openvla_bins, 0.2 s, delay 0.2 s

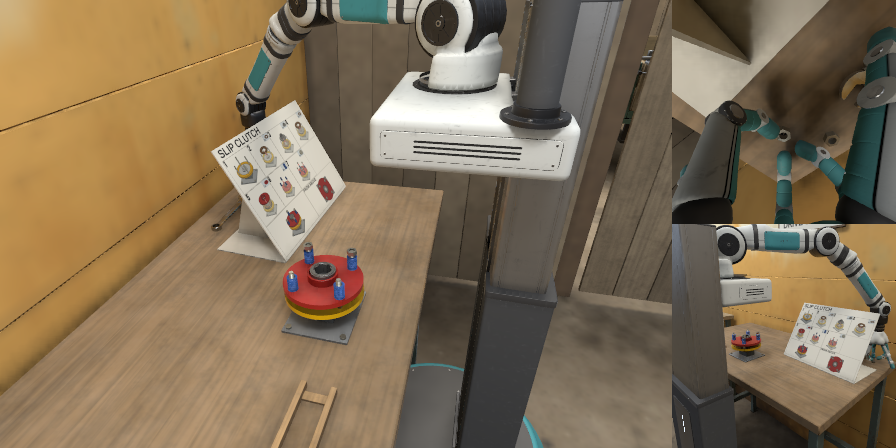R -236 -138 1378, 5 86 51, -90 -19 40, 27, tips 0 -22 132, 113 -36 129, 12 17 133, -12 18 133, -113 -37 129. Base. Camera 591, -4 -86 -51

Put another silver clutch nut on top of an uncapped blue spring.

128 130 129 128 128 128 43 128 128 128 128 128 128 128 128 128 128 128 128 128 128 128 128 128 128
